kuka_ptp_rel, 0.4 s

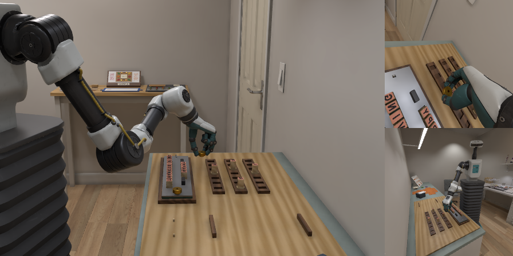R joints 12 24 96 0 -80 42, 482 -433 93, 0 0 -100, 76 -66 0, 20, tips 15 29 124, 23 63 125, 6 65 126, -10 42 56, -22 42 51. Torso joints 448. Base. Camera -844 -807 546, 92 28 -26, 30 -96 1

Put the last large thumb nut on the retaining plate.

PTP_REL {A1 7.23, A2 -12.21, A3 -5.44, A4 -6.63, A5 2.30, A6 -11.74}
GRIP(5.2)
